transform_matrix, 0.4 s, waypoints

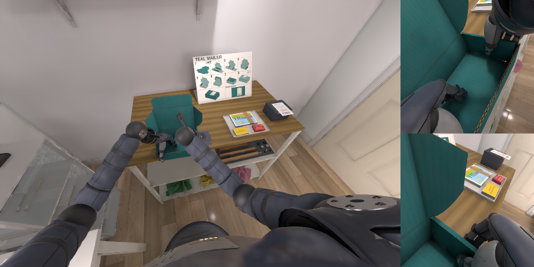R 538 -118 853, 33 11 -94, 19 -98 -5, 4, tips 16 35 123, 20 57 123, 4 51 127, -13 48 122, -28 49 109. L 509 47 852, -29 -5 -96, -79 58 21, 96, tips 15 8 122, 21 -104 125, 4 -101 126, -12 -106 122, -28 -105 102. Base. Head -14 50. Camera 120 -19 1424, 63 -16 -76, -24 -97 0
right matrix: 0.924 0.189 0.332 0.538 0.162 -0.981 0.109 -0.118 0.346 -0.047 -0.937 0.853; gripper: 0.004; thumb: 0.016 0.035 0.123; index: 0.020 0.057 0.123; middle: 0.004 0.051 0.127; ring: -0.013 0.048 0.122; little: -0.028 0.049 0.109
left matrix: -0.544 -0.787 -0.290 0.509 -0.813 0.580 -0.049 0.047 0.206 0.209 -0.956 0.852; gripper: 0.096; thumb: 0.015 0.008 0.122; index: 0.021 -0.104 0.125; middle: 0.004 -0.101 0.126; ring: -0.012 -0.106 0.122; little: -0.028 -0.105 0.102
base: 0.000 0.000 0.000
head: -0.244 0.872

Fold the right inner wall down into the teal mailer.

right matrix: 0.925 0.204 0.322 0.534 0.175 -0.978 0.116 -0.118 0.338 -0.051 -0.940 0.849; gripper: 0.000; thumb: 0.014 0.047 0.119; index: 0.021 0.057 0.123; middle: 0.005 0.037 0.119; ring: -0.013 0.050 0.123
left matrix: -0.519 -0.785 -0.338 0.497 -0.826 0.562 -0.036 0.048 0.218 0.261 -0.940 0.847; thumb: 0.015 0.012 0.123; index: 0.021 -0.106 0.125; middle: 0.001 -0.124 0.122
